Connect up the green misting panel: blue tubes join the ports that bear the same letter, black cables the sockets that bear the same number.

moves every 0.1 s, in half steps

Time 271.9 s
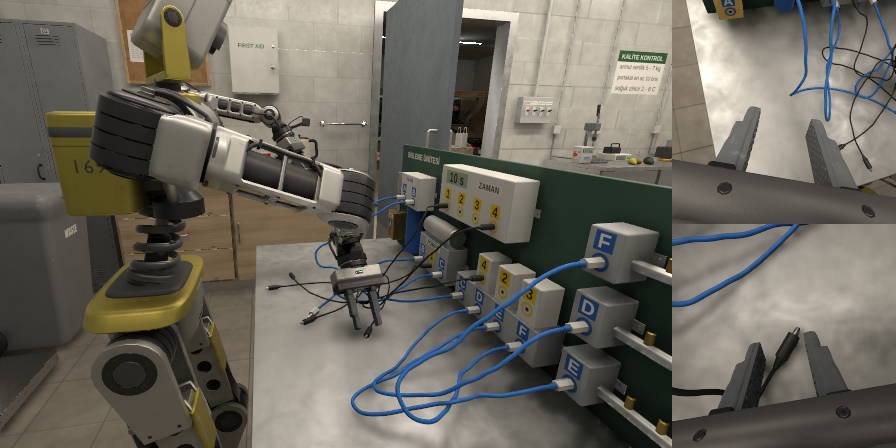C517 R518609413523574437406500466037e504532386 L479543527557581487478500403044e377486528

R501518495
hold
hold
R501500502500498500463
hold
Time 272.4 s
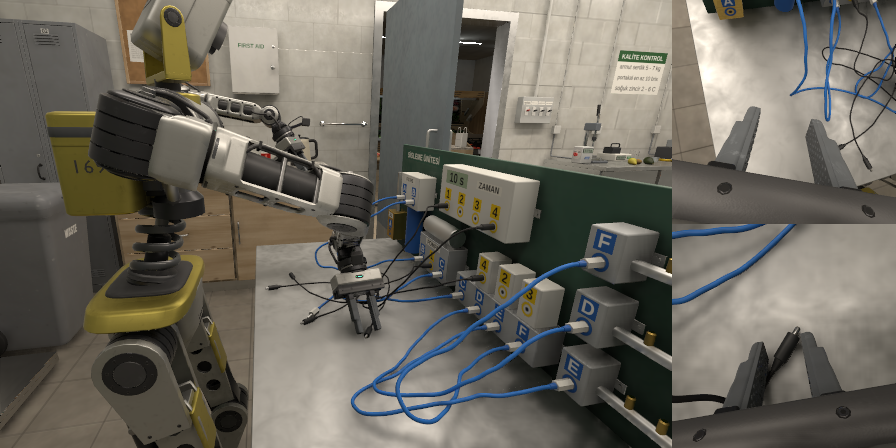C517 R519611413523574437406500465017e503533386 L479543527557581487478500403044e377486528

R500500500
hold
hold
hold
R499490503
R498478504
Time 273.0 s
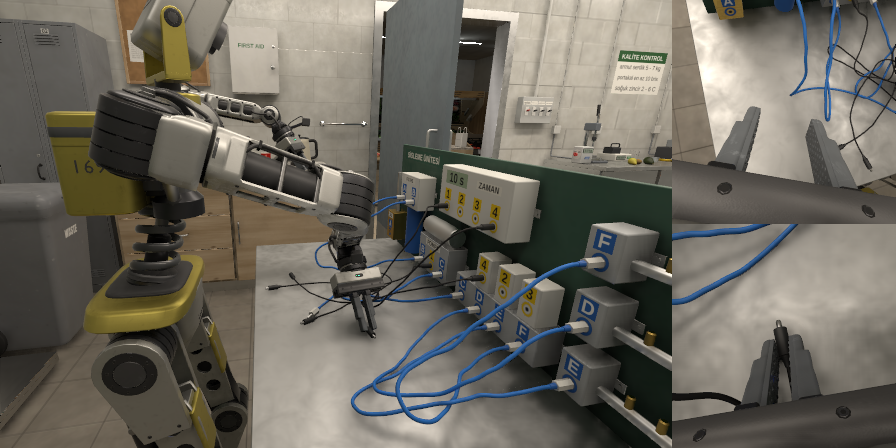C517 R518610413523574437406500465011e503533386 L479543527557581487478500403044e377486528

R496460505500496500500
R495444503500490500500
R493426492500478500500
R492416482500466500500
R494412469500454500500 L500500500
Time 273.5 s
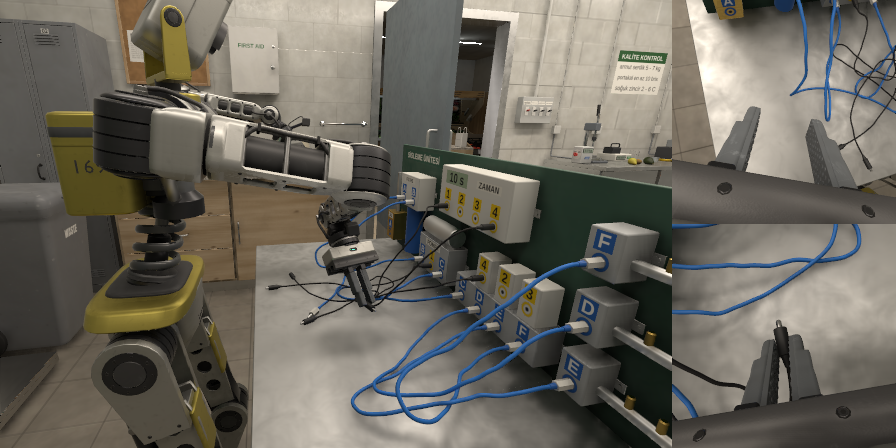C517 R517592411536575444415500447011e509521380 L479543527557581487478500403044e377486528

R501416461497444499500
R521434456497440499500
R543454455498438501500
R569474459500438500500e504436406
R590490465500440500500e496444403
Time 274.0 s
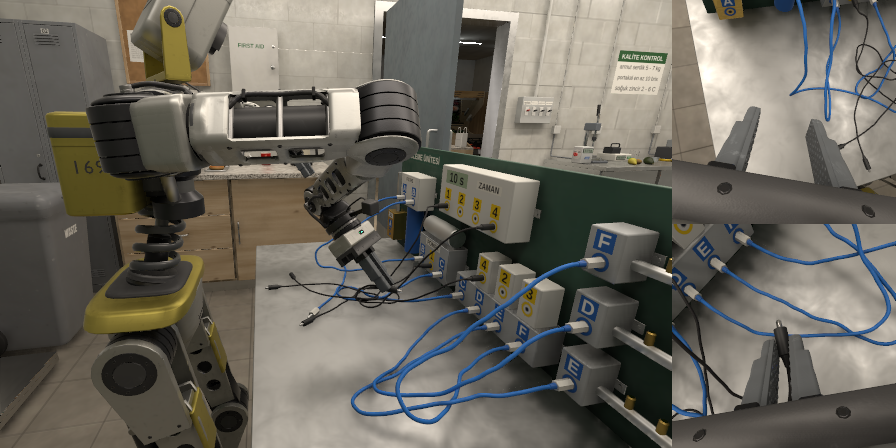C517 R528578400561574471457500410011e513503359 L479544527557581487478500403044e377487528

R603496474500440500500e488456406
R607496483500440500500e483466413
R607498490500440500500e479488411
R605498495500444500500e478518413
R596500498500454500500e483530438
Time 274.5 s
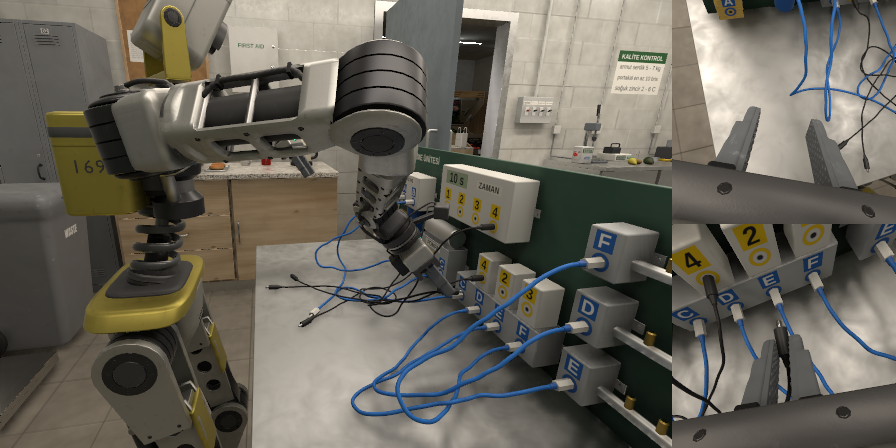C517 R556578397567574505508500400011e509497336 L479543527557581487478500403044e377486528

R583502501501468497500e492516474
R567506505501482497500e502508503
R551508508500492500500
R534508508
R521504504
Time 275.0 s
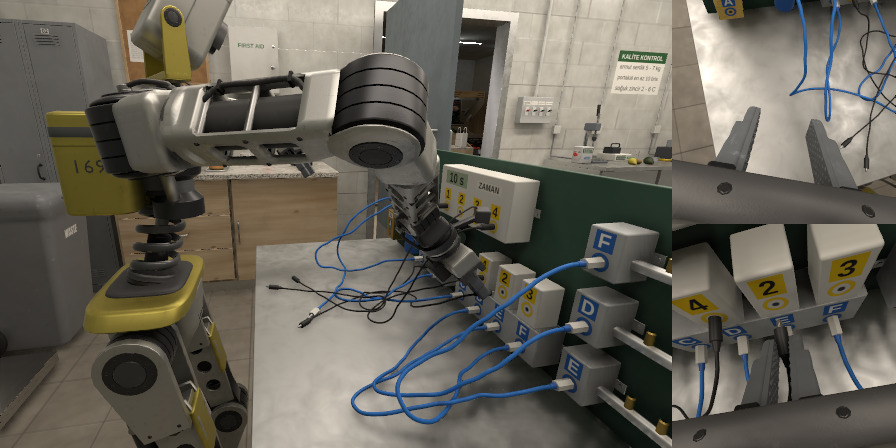C517 R570579398566574514521500402011e509500335 L479543527557581487478500403044e377486528

R509502504
R503500501
hold
hold
hold
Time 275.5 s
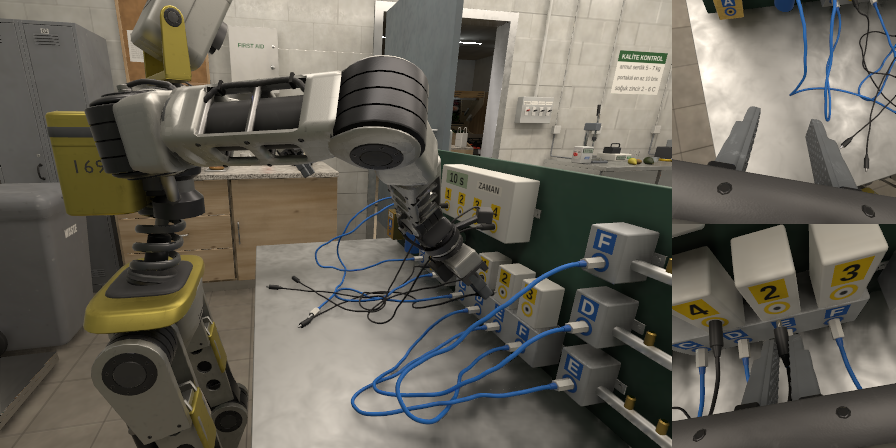C517 R571579399566574514520500402011e509501335 L479543527557581487478500403044e377486528

hold
hold
hold
R508502502
R514502504
R516502504500498500500
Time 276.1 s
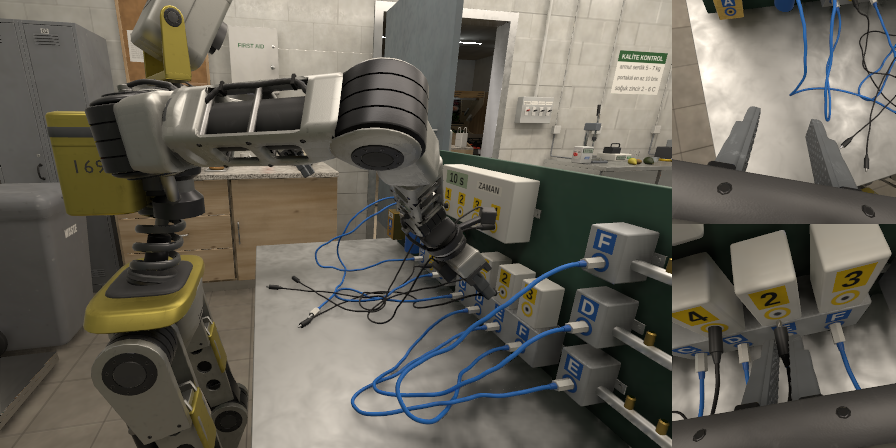C517 R572579399566574513520500402011e510501336 L479543527557581487478500403044e377486528

R516500504
R515500503
R514500504
hold
hold
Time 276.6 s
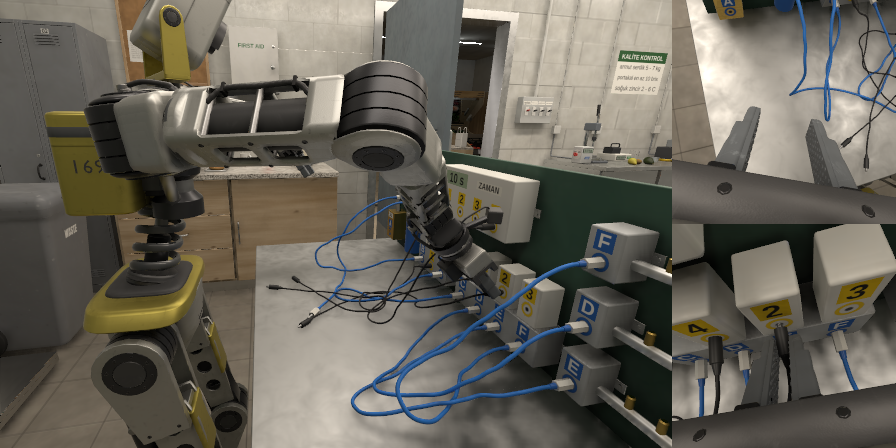C517 R575580400565574514521500402011e510501338 L479543527557581487478500403044e377486528

hold
R511498503501500497500
R517496502
R522496502501500495500
R524494502
R523494501501502493500
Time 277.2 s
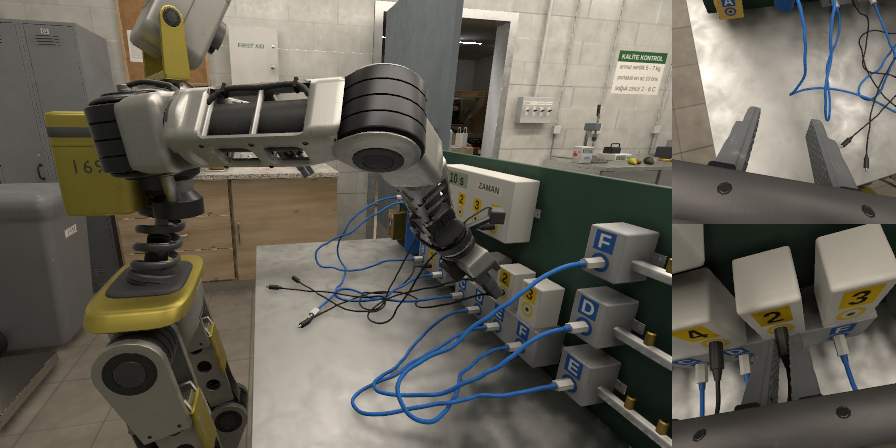C517 R576580400566574514521500402011e510502338 L479543527557581487478500403044e377486528

R528492500
hold
R528492500502500492500
hold
hold
R521494500501502495500
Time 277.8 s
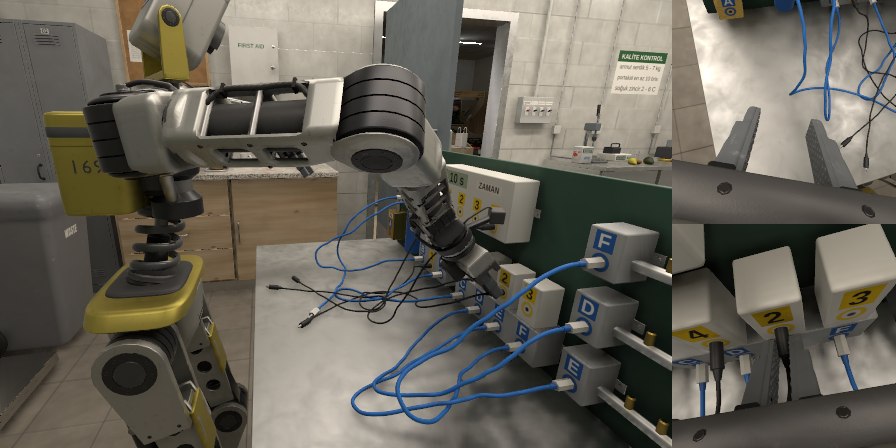C517 R576580400566574514521500402011e511502338 L478543527557581487478500403044e377486528

R513496499500500496500
R504498500501500497500
R497500499500500500500
hold
hold
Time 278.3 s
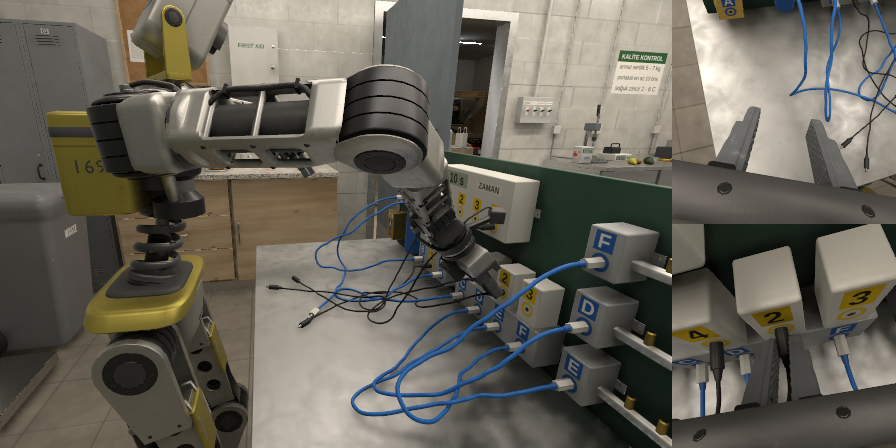C517 R576580400566574514521500402011e510502338 L479543527557581487478500403044e377486528

R497502499
hold
R497502499500500500510
R497500499501500502504
R499500498500500500503
R500498500
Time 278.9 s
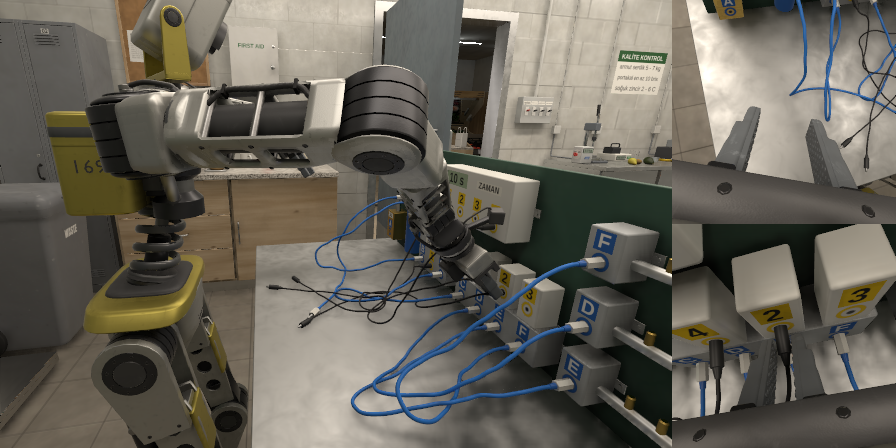C517 R576580400566574514521501402017e510502337 L479543527557581487478500403044e377486528

R498498501500500500513
R493488499
R482478496
R463466496500494500500
R444460495500488500503
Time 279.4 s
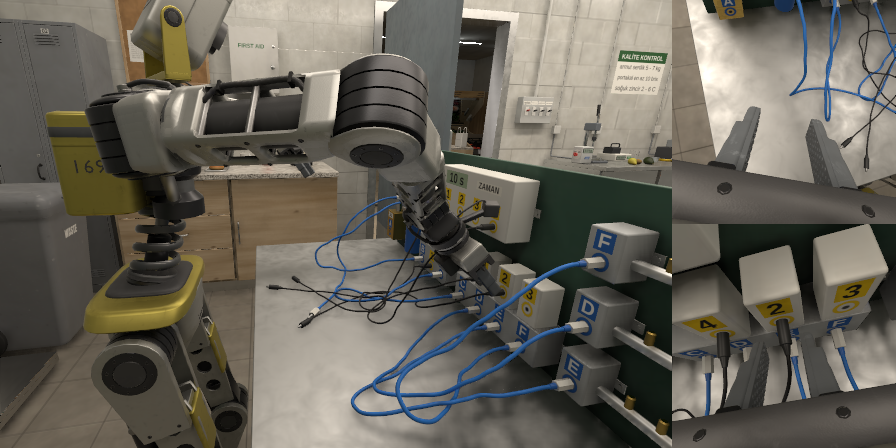C517 R572575399566574516522501403030e509499334 L479543527557581487478500403044e377486528

R425460497500476500500
R408464504500466500500e466486436
R397472517500456500500e464494437
R391480535498450501503e473494456
R394488556498448501500e486506476
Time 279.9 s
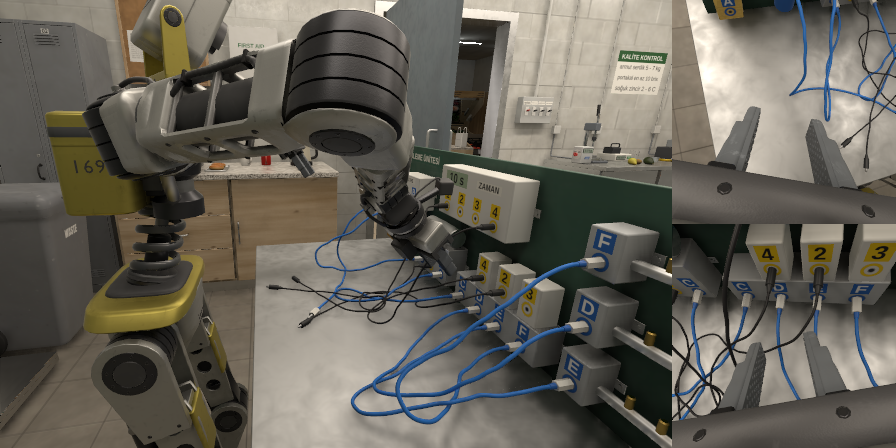C517 R547567402557574536553500415036e501496319 L479543527557581487478500403044e377486528

R395496571500446500500
R400502580500448500500
R401500584500448500500
R399500585501448502500e526488550
R400500582501448502504e527484560
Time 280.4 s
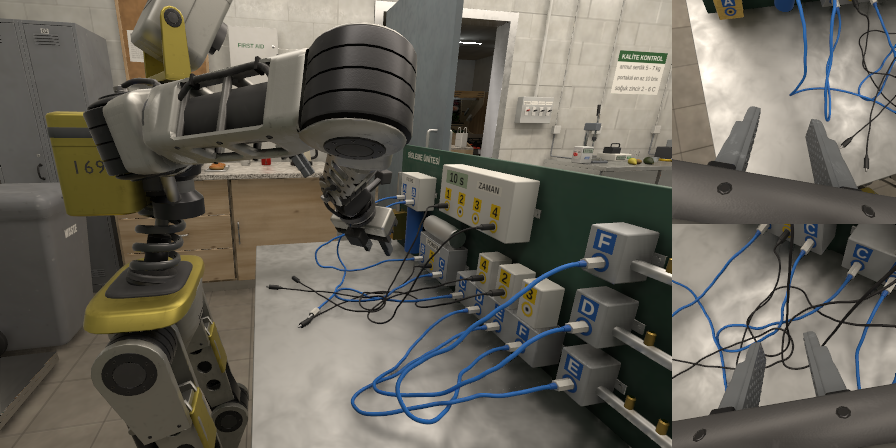C517 R520566423534574558586500449036e504496325 L479543527557581487478500403044e377487528

R401502581500448500500e529486571
R403506580500448500505e528488578
R410518581500448500500
R419532580500448500504
R429550582500448500500e518502612
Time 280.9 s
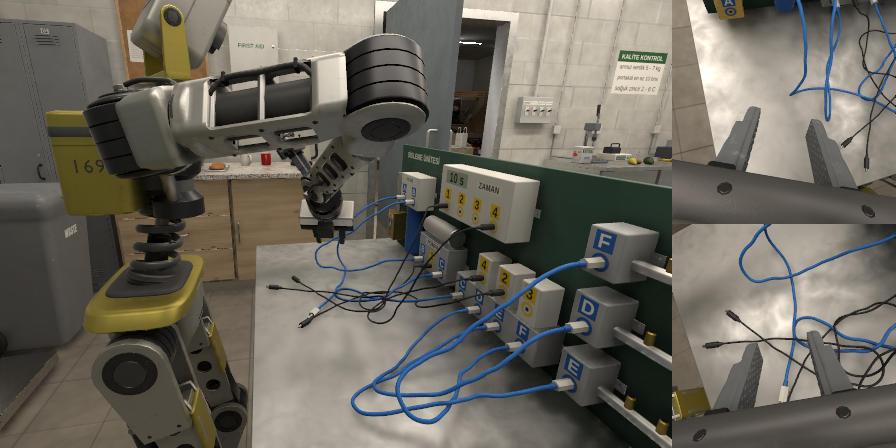C517 R495570444504574567600500495043e512495346 L479543527557581487478500403044e377486528

R439562583500448500500
R445570582500448500500
R447572581500450500503
R453568575500452500500
R457558566500458500500e442496646
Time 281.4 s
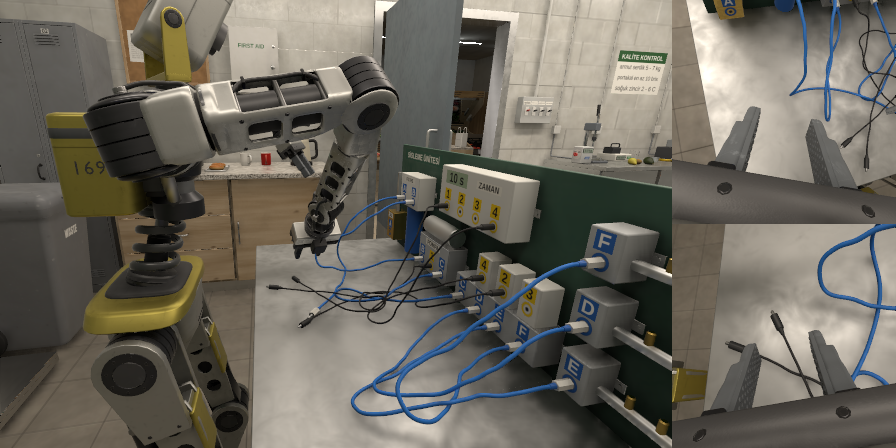C517 R480588465473574561591500541046e507492387 L479543527557581487478500403044e377487528

R468542548500468500500e457516594
R476530530500480500500e474522552
R489514513500490500500e488512523
R496504505
hold
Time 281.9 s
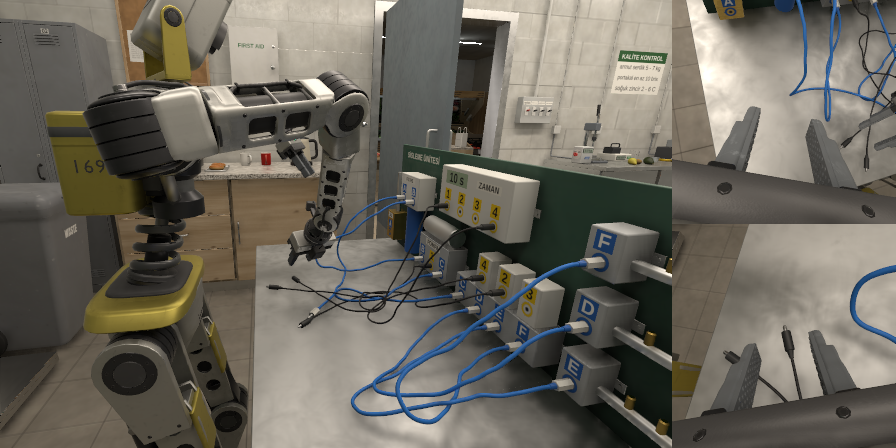C517 R474595473463574555583500556046e500495401 L479543527557581487478500403044e377486528

hold
R498512504500500500494
R494528510500498500481
R488548516500496500500
R488558519501496502497e495562515
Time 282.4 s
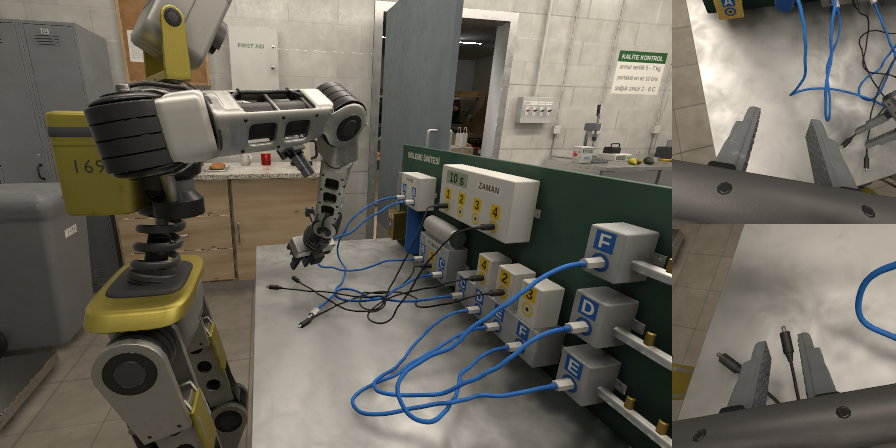C517 R473601475462574555582500557027e498501403 L479543527557581487478500403044e377486528

R488554516e498564504
R493544511500498500500e499550498
R494528506
R498516504
hold
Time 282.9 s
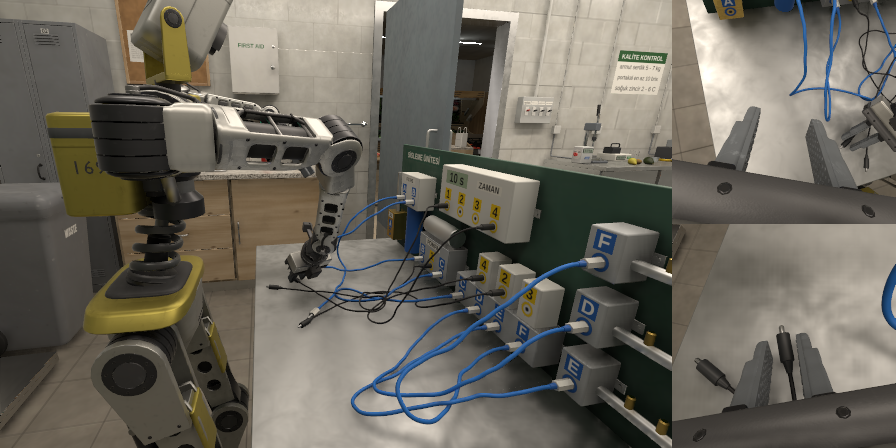C517 R471611477460574554581500559024e498512404 L479543527557581487478500403044e377487528

R500502500
hold
R500500500500500500476
hold
hold
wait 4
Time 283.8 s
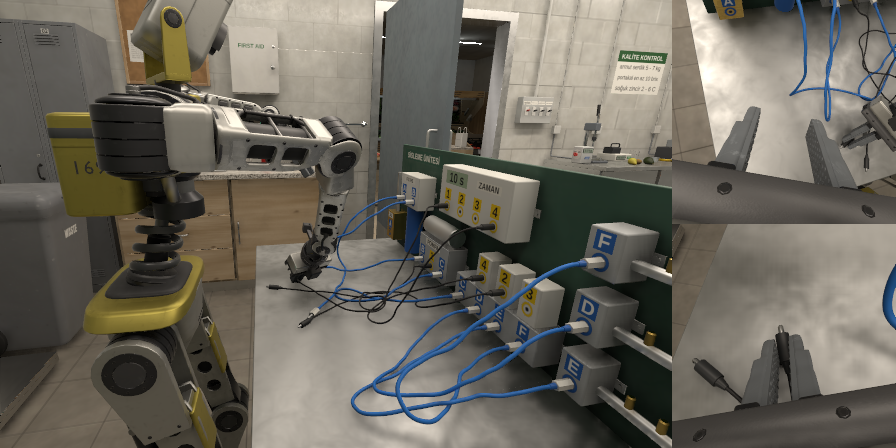C517 R471611477460574554581500559011e498513405 L479543527557581487478500403044e377487528

R502492499
R503480498
R508462493500504500500
R514446485500508500500
R527434471500514500500
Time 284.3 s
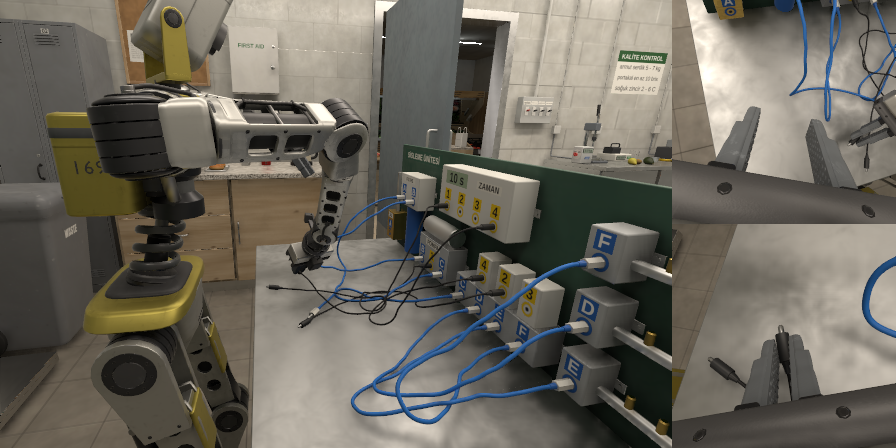C517 R474602475463574556583500555011e500505402 L479543527557581487478500403044e377487528

R539428459500522500500
R550422451500530500500
R559420446500536500500
R563420441500540500500
R562422439501540502500
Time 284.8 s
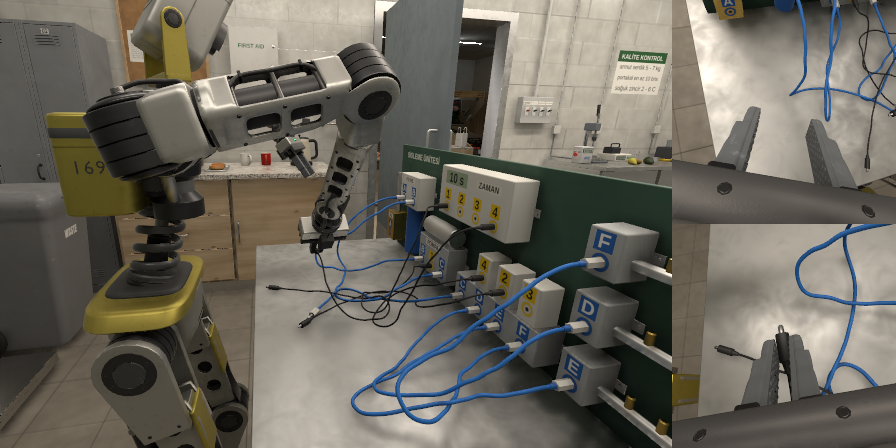C517 R488581461482574565596500527011e508489379 L479543527557581487478500403044e377487528

R562420439501540502500
R563420441500540500500
R564422438500540500500
R564424438500540500500e470432427
R566434435500540500500
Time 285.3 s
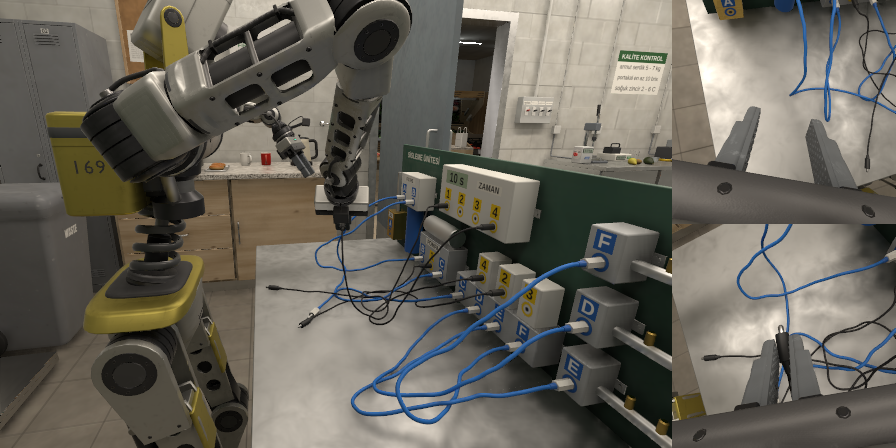C517 R506560445507574567599500490011e506474354 L479543527557581487478500403044e377487528

R571448430500540500500
R577468422498540501500
R582482417500540500500e478500425
R583492416499540498500e487532413
R584498413500540500500e490552409
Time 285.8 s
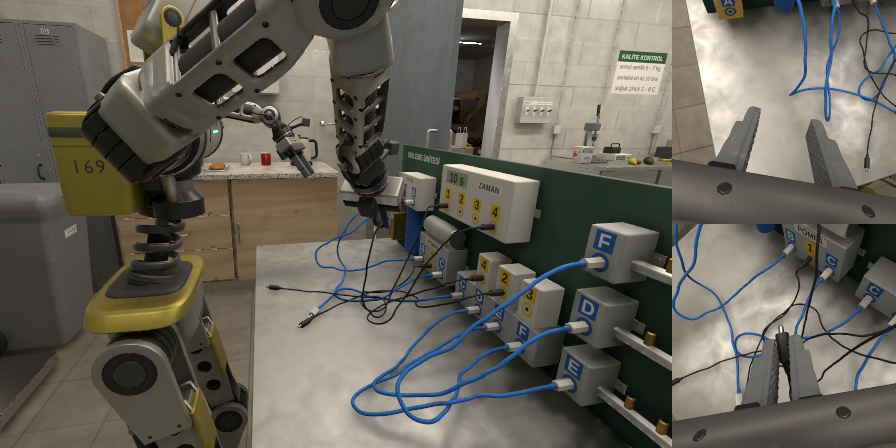C517 R527553423531574560589500454011e499471334 L479543527557581487478500403044e377486528

R585500410500542500500e486562411
R585500410500542500500e482564420
R584502409498540501500e481566430
R584502409499540498500e481564442
R582504410499542498500e483558454
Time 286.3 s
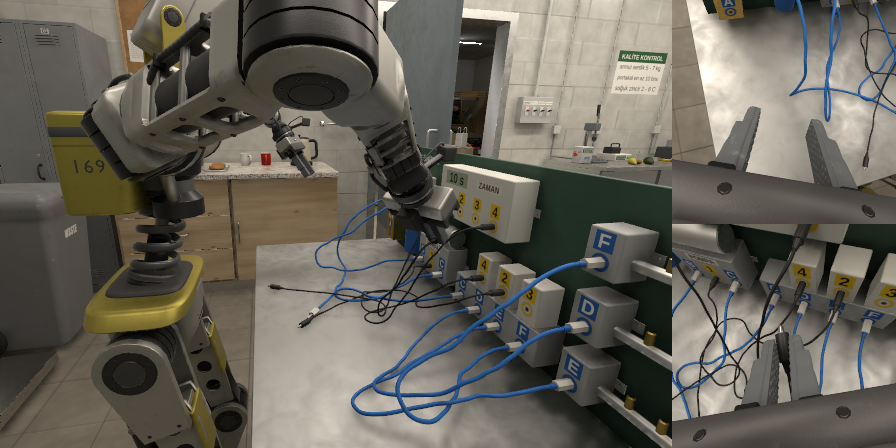C517 R549553399551574544566500425011e495488313 L479543527557581487478500403044e377486528

R576512415500542500500
R565532428500540500500
R551554444500540500500
R537578460499540498500
R529590474499538498500e531542531
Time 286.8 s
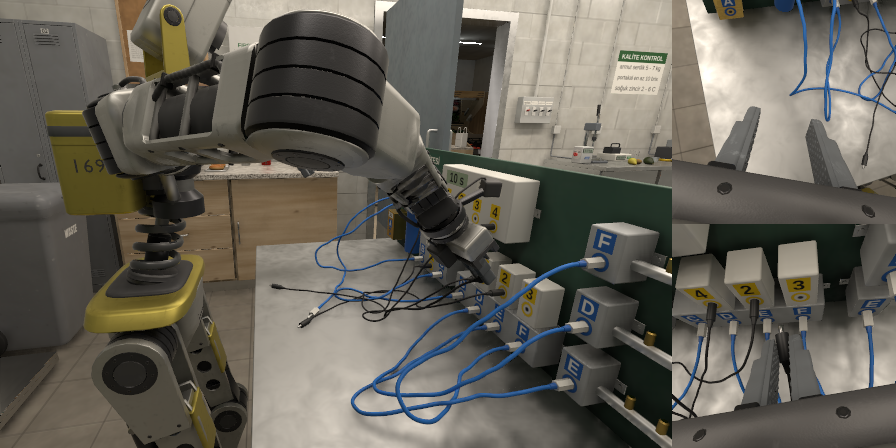C517 R564567383563574522533500406011e496498312 L479543527557581487478500403044e377486528

R529580486500530500500
R534560495500520500500
R537536500500512500500
R537518504
R531508506
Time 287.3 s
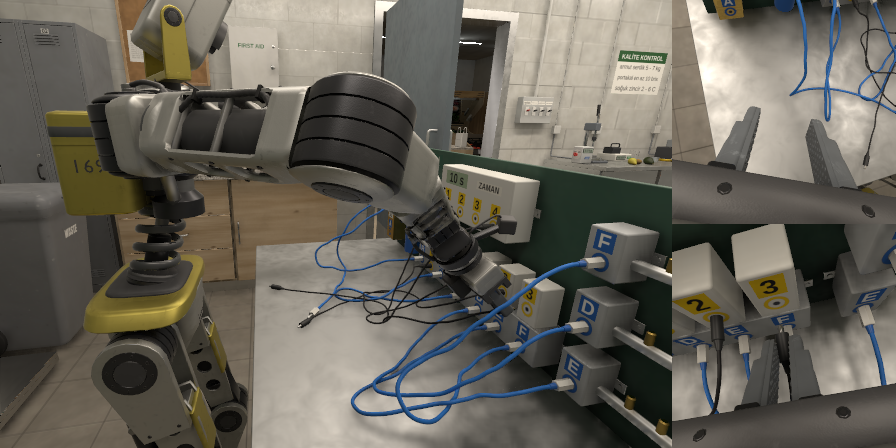C517 R573579383566574514520500402011e503506320 L479543527557581487478500403044e377486528

R519504505
R510500501
hold
hold
hold
R508502502
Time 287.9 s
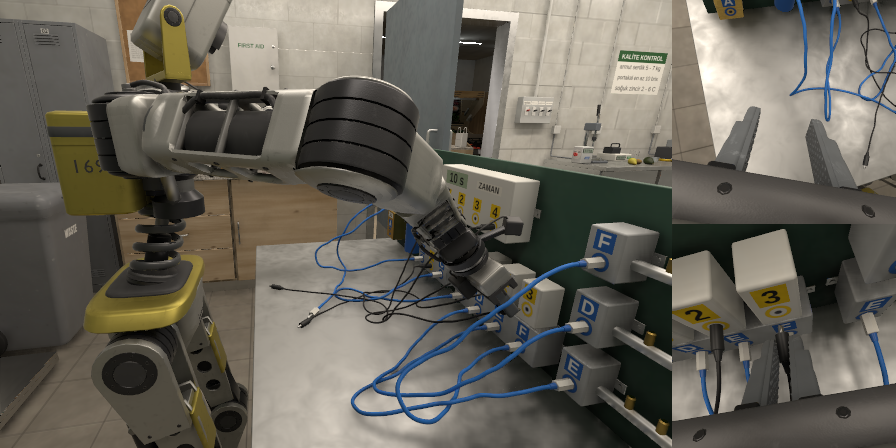C517 R575579383566574514520500402011e504506322 L479543527557581487478500403044e377486528

R515502503
R519502505e509496516
R520500503
R518500504
R514500501
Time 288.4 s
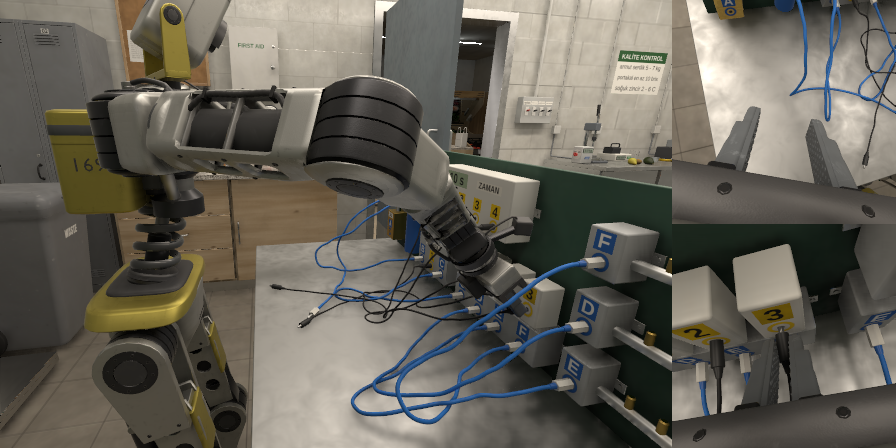C517 R579580384566574514520500402011e505506325 L479543527557581487478500403044e377486528

R513500502
R510500501
hold
hold
hold
